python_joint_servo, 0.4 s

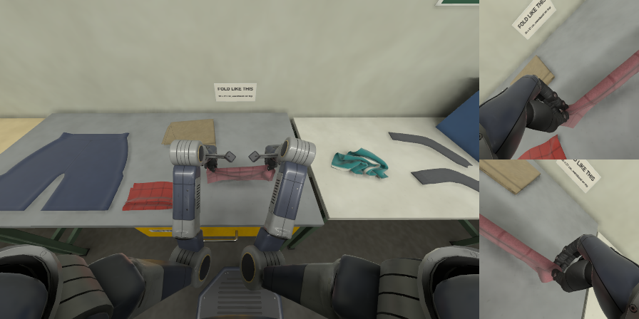R joints -56 37 56 110 -24 -91 -19, 500 -115 988, -1 1 -100, 99 10 -1, 0, tips 16 42 122, 21 56 125, 4 56 125, -13 51 121, -28 53 110. L joints -36 27 25 110 -14 -96 -1, 498 106 989, 0 0 -100, -100 8 0, 0, tips 18 -37 124, 24 -49 125, 4 -49 125, -13 -47 122, -27 -49 109. Torso joints 635. Base. Head 0 50. Camera 121 0 1491, 64 0 -77, 0 -100 0
right.servo_j([-0.986, 0.651, 0.981, 1.919, -0.417, -1.596, -0.336])
right.gripper.move(0.000)
right.move_thumb(0.016, 0.042, 0.122)
right.move_index(0.021, 0.056, 0.125)
right.move_middle(0.004, 0.056, 0.125)
right.move_ring(-0.013, 0.051, 0.121)
right.move_little(-0.028, 0.053, 0.110)
left.servo_j([-0.631, 0.465, 0.443, 1.923, -0.247, -1.678, -0.023])
left.gripper.move(0.000)
left.move_thumb(0.018, -0.037, 0.124)
left.move_index(0.024, -0.049, 0.125)
left.move_middle(0.004, -0.049, 0.125)
left.move_ring(-0.013, -0.047, 0.122)
left.move_little(-0.027, -0.049, 0.109)
torso.move(0.635)
base.move(0.000, 0.000, 0.000)
head.move(0.003, 0.870)

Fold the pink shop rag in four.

right.servo_j([-0.972, 0.660, 0.980, 1.896, -0.417, -1.585, -0.340])
right.move_thumb(0.017, 0.055, 0.117)
right.move_index(0.020, 0.046, 0.121)
right.move_middle(0.004, 0.053, 0.123)
left.servo_j([-0.625, 0.475, 0.444, 1.899, -0.247, -1.667, -0.026])
left.move_thumb(0.018, -0.056, 0.117)
left.move_index(0.020, -0.036, 0.120)
left.move_middle(0.004, -0.044, 0.122)
base.move(-0.092, -0.001, 0.005)
